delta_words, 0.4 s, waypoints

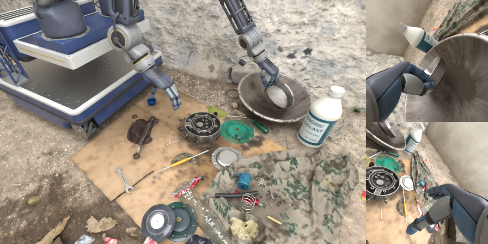R -67 400 545, 0 100 0, 87 0 -49, 81, tips 13 -10 103, 18 89 104, 3 90 105, -11 90 102. L 365 517 797, 11 99 4, -77 6 64, 0, tips 14 -35 104, 18 -44 106, 3 -43 105, -10 -48 101. Camera 657, -2 68 74, 100 2 0

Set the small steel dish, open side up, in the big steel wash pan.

R right 0 L left 5 down 35 away 5 tipaway 0t503466478i497528484m501513492r500503498
